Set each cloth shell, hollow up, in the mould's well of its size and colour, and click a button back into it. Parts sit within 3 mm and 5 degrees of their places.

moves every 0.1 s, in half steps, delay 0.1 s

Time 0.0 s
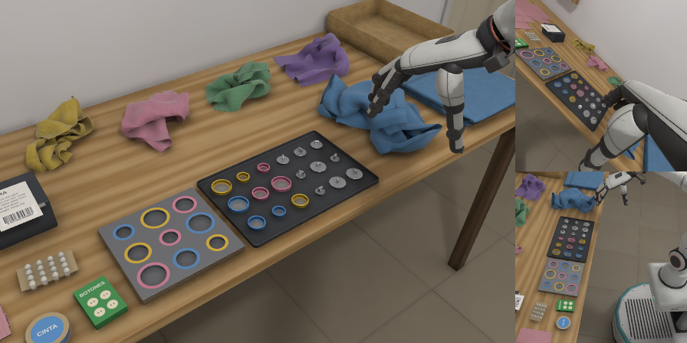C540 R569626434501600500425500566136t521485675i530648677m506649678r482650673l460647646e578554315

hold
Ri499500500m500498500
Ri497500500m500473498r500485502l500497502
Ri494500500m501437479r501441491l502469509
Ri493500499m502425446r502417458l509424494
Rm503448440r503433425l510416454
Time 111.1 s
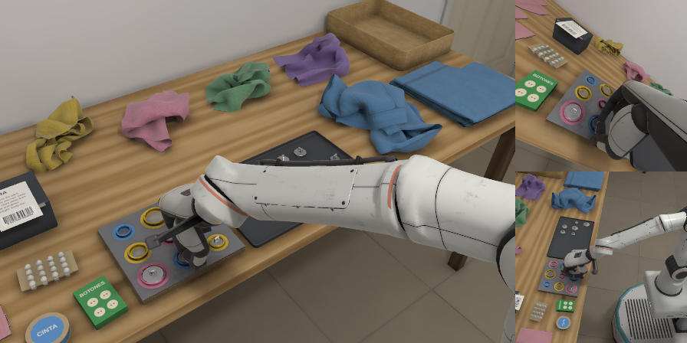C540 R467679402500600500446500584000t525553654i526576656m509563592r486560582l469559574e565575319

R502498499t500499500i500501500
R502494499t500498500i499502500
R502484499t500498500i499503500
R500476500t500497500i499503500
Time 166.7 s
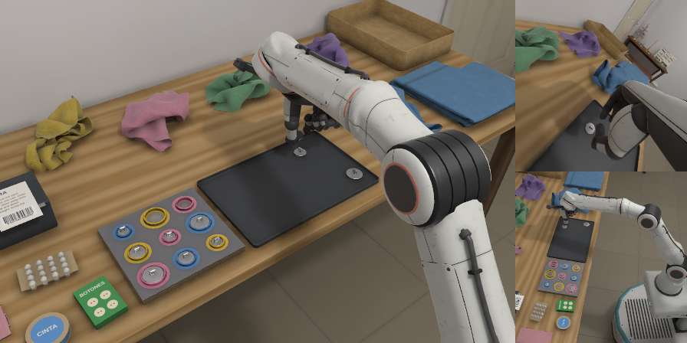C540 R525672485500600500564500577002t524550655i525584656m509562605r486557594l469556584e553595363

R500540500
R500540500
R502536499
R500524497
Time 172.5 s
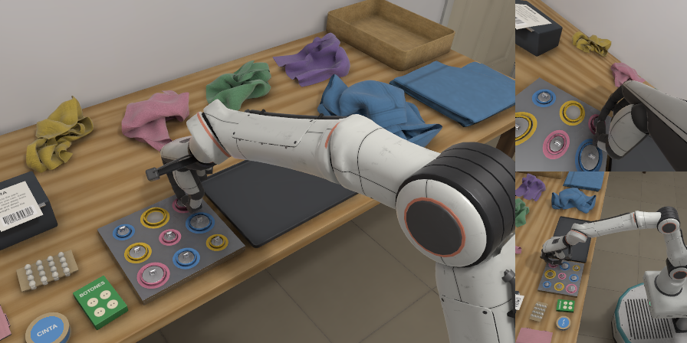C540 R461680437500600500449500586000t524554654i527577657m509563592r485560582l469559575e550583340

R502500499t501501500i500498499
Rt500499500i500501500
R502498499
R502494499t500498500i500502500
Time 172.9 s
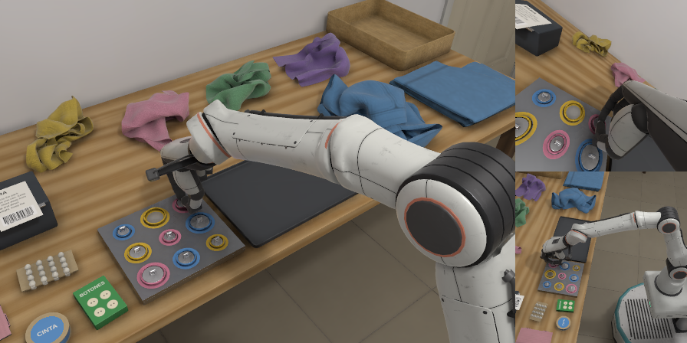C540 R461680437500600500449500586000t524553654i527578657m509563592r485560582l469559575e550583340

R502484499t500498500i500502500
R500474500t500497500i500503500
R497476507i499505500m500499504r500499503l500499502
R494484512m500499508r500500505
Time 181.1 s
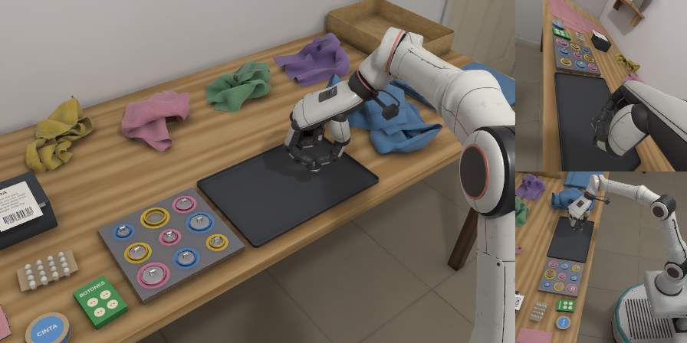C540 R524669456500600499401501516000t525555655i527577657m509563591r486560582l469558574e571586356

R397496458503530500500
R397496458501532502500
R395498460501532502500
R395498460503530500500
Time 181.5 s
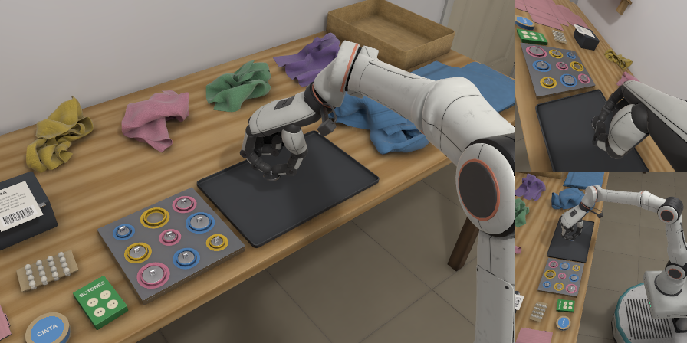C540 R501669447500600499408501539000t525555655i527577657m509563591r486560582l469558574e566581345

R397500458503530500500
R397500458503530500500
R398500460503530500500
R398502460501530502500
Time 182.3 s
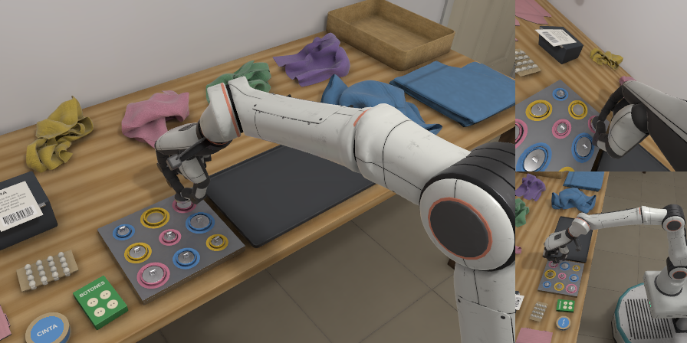C540 R458670431500600499434501575000t525555655i527577657m509563591r486560582l469558574e553581337

R439512477501530502500
R460512485501522502500
R479510491501514502500
R493504497
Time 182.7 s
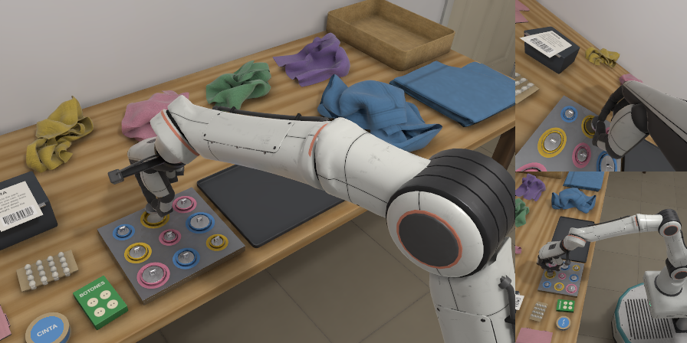C540 R448673427500600500447500585000t525555655i527577657m509563591r486560582l469558574e547583337

hold
hold
R502498499
R502500499
R503510500
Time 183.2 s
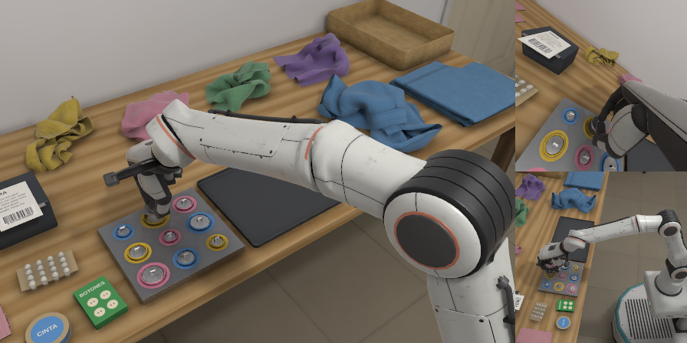C540 R447674427499600500448500585000t525555655i527577657m509563591r486560582l469558574e546583337

R504520502
R503524500
R503522500
R503516500
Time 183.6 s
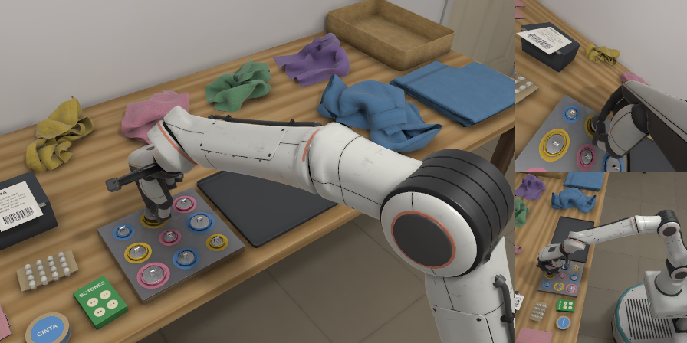C540 R448678427499600500447500585000t525555655i527577657m509563591r486560582l469558574e546584338

R503508500
R502502499
hold
hold
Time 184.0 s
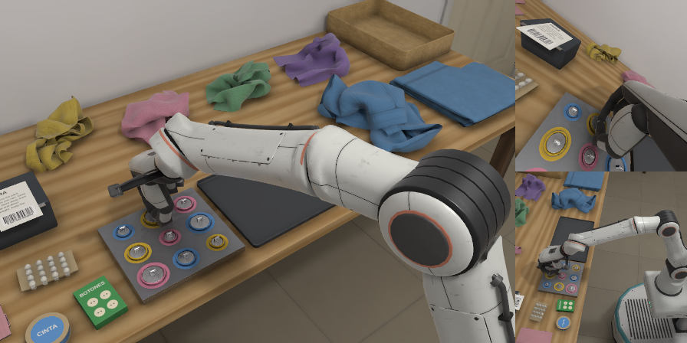C540 R448680427499600500447500585000t525555655i527577657m509563591r486560582l469558574e545584338

Rt500502499i500498498r500501499
R502502499t500501500i500499500r500500499
R502500499t500499500i500501500r500499500
R502494499t500499500i500502500r500500501
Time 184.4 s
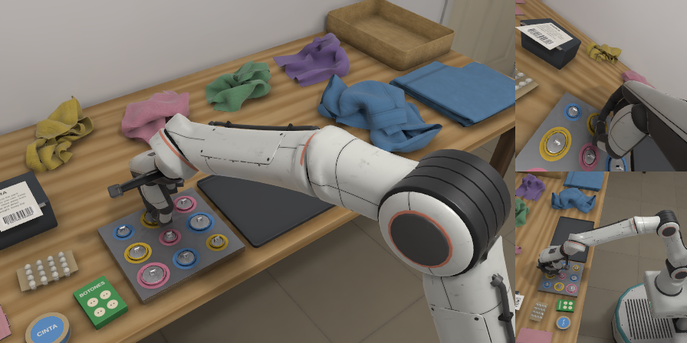C540 R448680427499600500447500585000t525554655i526577657m509563591r486560582l469558574e545584338

R502484499t500498500i500502500
R500476500t500498500i500503500
R497476507t500496500i499505500m500499503r500499502l500499502
R494484512t500498500m500499508r500499503l501498505
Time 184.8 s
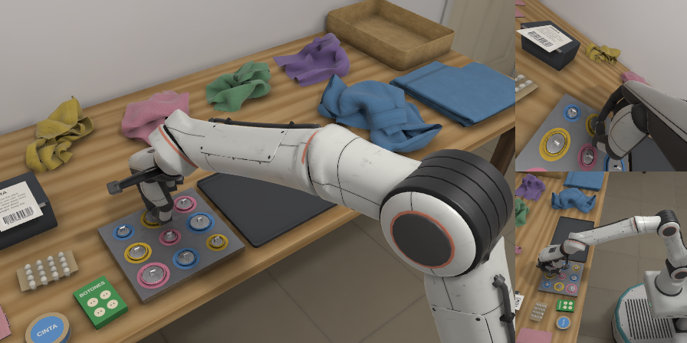C540 R448677427499600500448499585000t524552655i526580657m509563592r486560583l469558574e546584338

R492496513m500500509l500499505
R493504510m500500508r499499503l500500504
R496512505m500499505r499499503l500501504
R501516502m500500503l501500502
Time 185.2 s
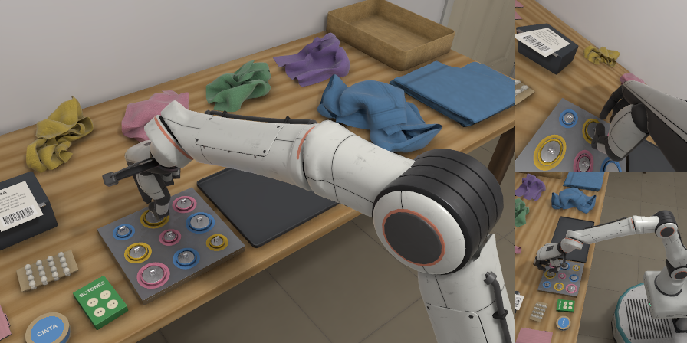C540 R446677430500600500448500585001t524550655i526584657m509562602r486558587l469557580e544585340

R502520499m499501502r500500503l501500502
R502528496t500499501r500500503
R502538496m500500501r500500503l500499502
R502546496m500500501r500500503
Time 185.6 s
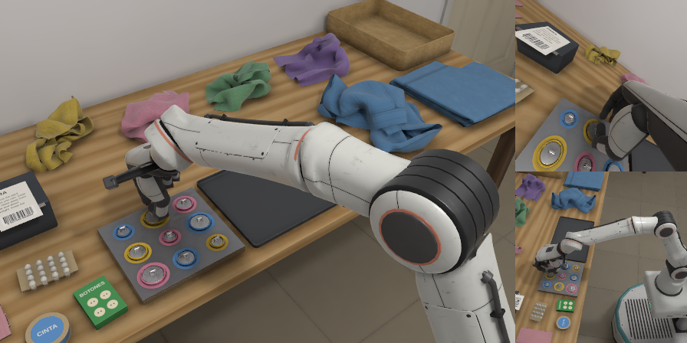C540 R445678430499600500447499585000t524552651i526584657m509562604r486558591l469557583e544585340

R502552496t501497505l501499501
R502558496t502496507r500499502
R502558496499502496500t502495509l501500501
R503558498t503495510
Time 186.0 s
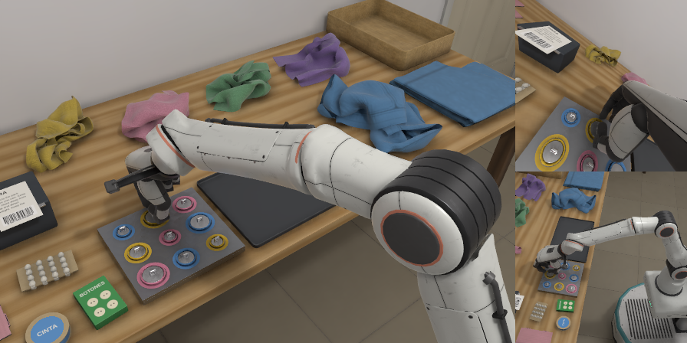C540 R446679429498600500447499585000t523552648i526584657m509561605r486557594l470556584e543585340

Rt503493512
hold
R503554500t504492513
R500534503t505491514
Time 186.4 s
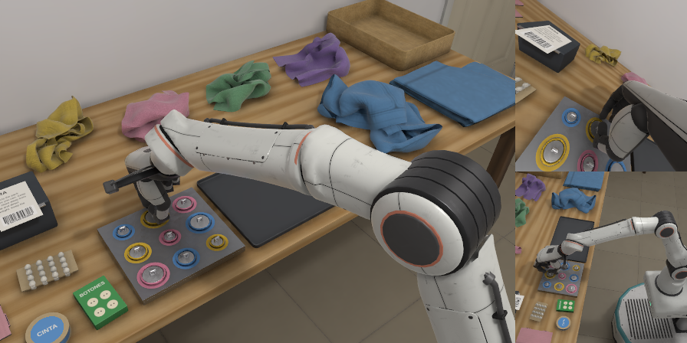C540 R445679429499600500448499585000t522553649i526584657m509561605r486557594l470556585e543585340

R496510505t505490513
R495486503
R496470501500500500500t505491507
R499472498t503494503
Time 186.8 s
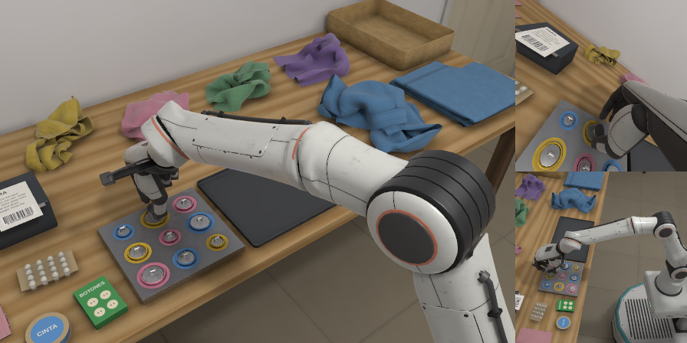C540 R445676430500600499448501585006t526546661i526584657m509561605r486557594l470556585e543586340

R503482500t499502496
Rt497506493
Rt497506494
R502498499t498503496
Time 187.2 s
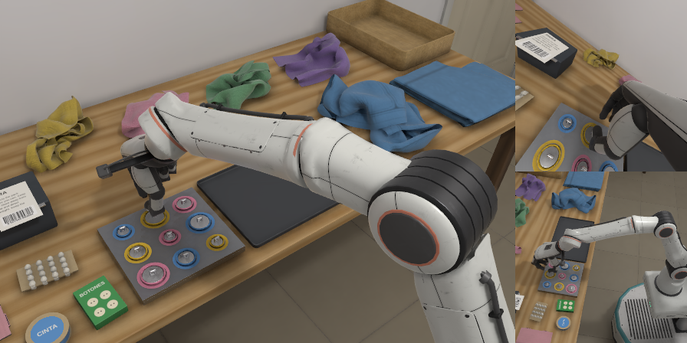C540 R444673430500600500448500585004t526547657i526584657m509561605r486557594l470556585e544585339

hold
R504492499t499494499i499506499
R509478499500496500500t499489500i498511500
R525462497500492500500t499485501i498516500
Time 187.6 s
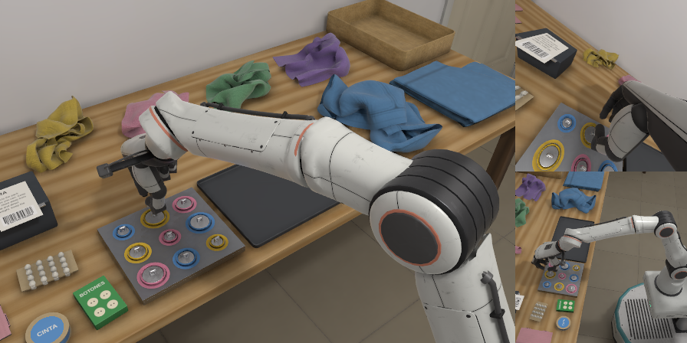C540 R445671430500600500447500585011t524543655i525590656m509562605r486557594l470556585e544585339

R550450494500490500500t497484509i497516509
R569450490500490500500t497485516i498516519
R583454489500488500500t499485518i499515518
R587464487498488501500t502485512i500510509
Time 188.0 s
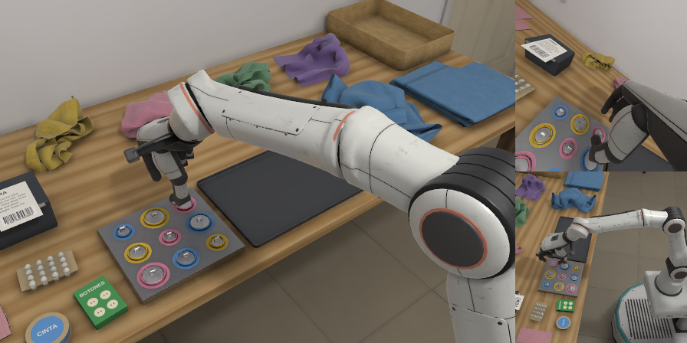C540 R459661429500600501440499580044t521522671i522613675m509562605r486557594l470556585e555579333

R590470488497488500500t501491505i500509503
R592472488499488498500
R593474490499488498500t499497500
R592476488497490500500t499497500
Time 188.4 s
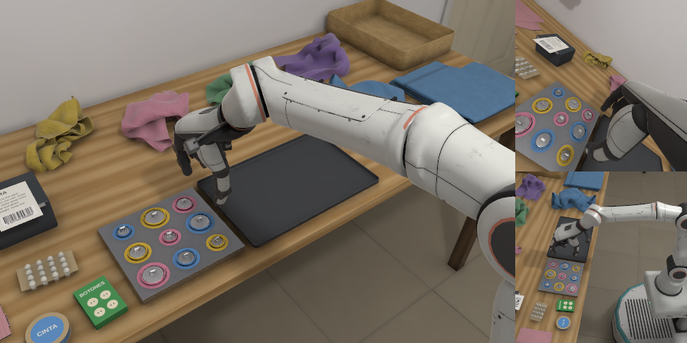C540 R478655427499600501433499575057t522513676i522622678m509562605r486557594l470556585e567575324

R591480486497490500500
R582484488499488498500
R569486490499488498500
R551490496499490498500
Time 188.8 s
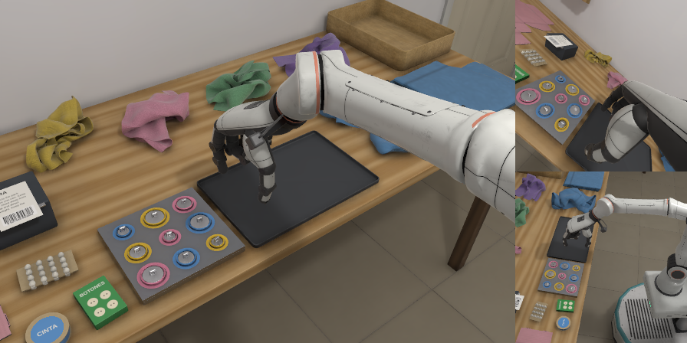C540 R495651425499600501428499569059t521511677i522622678m509562605r486557594l470556585e574574315

R535494497499492498500
R518498497
hold
R503500500499500498500
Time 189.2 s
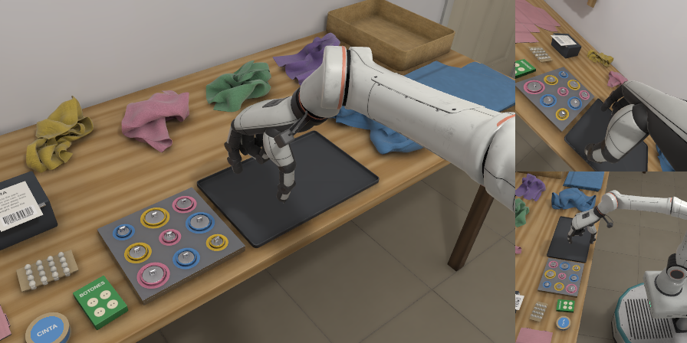C540 R500650424499600501425499566059t521511677i522622678m509562605r486557594l470556585e575573314

hold
R500498500
hold
hold
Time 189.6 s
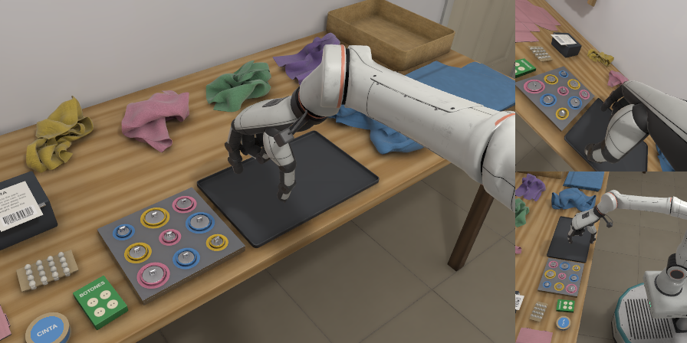C540 R500650424500600500425500566059t521511677i522622678m509562605r486557594l470556585e575573314

hold
hold
hold
hold
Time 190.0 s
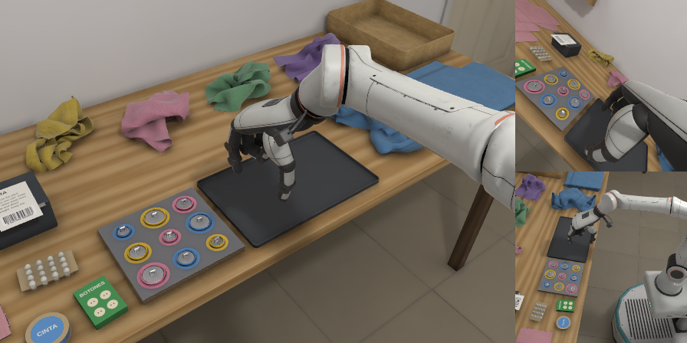C540 R500650424500600500425500566059t521511677i522622678m509562605r486557594l470556585e575573314

hold
hold
hold
hold
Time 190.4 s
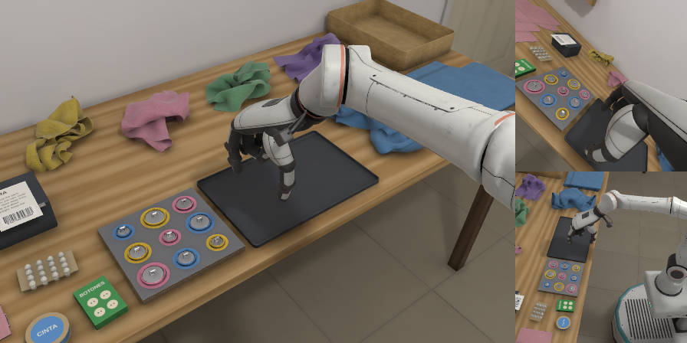C540 R500650424500600500425500566059t521511677i522622678m509562605r486557594l470556585e575573314

done
